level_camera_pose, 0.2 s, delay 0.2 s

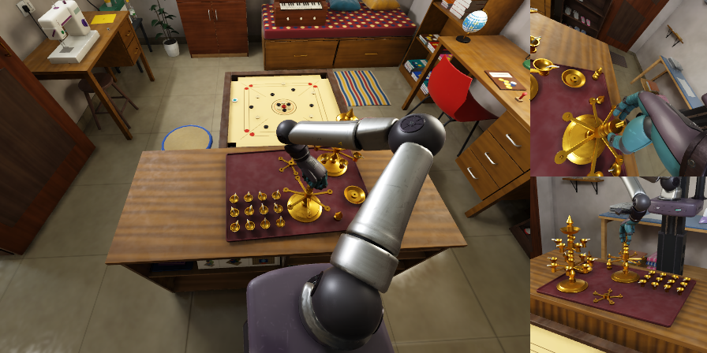R 176 726 492, 0 100 1, 84 1 -54, 34, tips 16 23 124, 24 71 125, 6 71 125, -10 40 66, -21 39 59. Base. Head -6 54. Camera 1712, 0 81 58, 100 0 0
R544682373500600501584501446034t500500500i500500500m500500500r500500500l500500500 B500500500 E500500

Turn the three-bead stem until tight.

R544681373500600500591500541034m500501500
